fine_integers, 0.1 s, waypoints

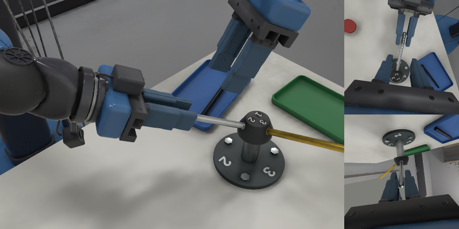R 652 67 135, 41 81 -42, -90 43 -5, 17. L 675 125 195, -15 -40 -91, -90 44 -4, 40. Camera 929 -185 498, -55 46 -70, 64 77 0
65178,6738,13549,-11271,17383,6619,1739,67544,12501,19462,14594,-23553,3778,4000

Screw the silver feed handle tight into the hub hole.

65179,6734,13567,-16007,12202,2271,1738,67550,12454,19408,14594,-23552,3778,4000
